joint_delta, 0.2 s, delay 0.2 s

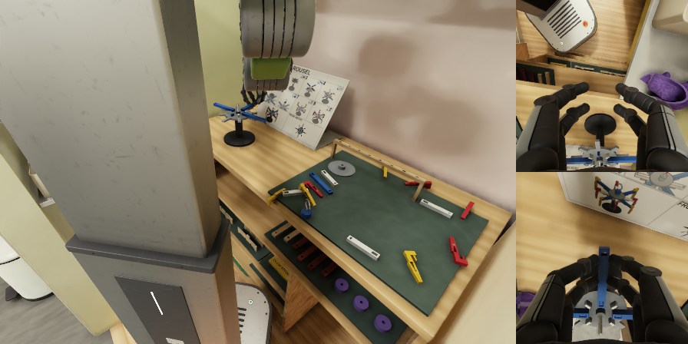R joints -14 51 26 19 141 117 -91, 674 -53 143, 0 0 -100, -42 -91 0, 11, tips 19 -10 146, 18 17 146, -18 14 146, -18 -13 146. L joints -9 -49 78 94 115 157 -1, 365 141 155, 10 -6 -99, 55 83 0, 38, tips 18 27 147, 18 -27 147, -18 -27 147, -18 27 147. Torso joints 747. Base. Camera -394 -249 558, 79 13 -60, 16 -99 0

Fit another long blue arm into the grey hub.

R500500497501502496503501t500499500i500501500m500501500r500499500 Lt500500500i500500500m500500500r500500500 B500500500
